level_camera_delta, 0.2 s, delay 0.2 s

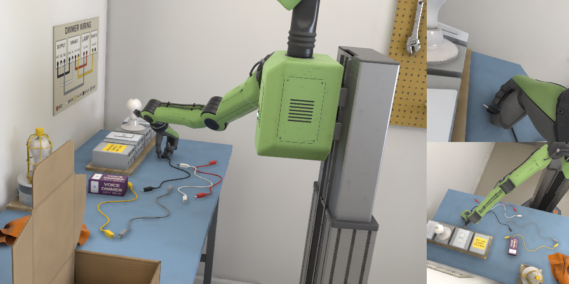R -133 685 2000, -9 99 7, 63 0 77, 22, tips 15 28 124, 24 65 125, 7 65 125, -10 40 66. Base. Camera 701, 3 30 95, 100 -9 0

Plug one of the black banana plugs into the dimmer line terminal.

R497500501500498500493t500504500i500496500m500496500r500500499
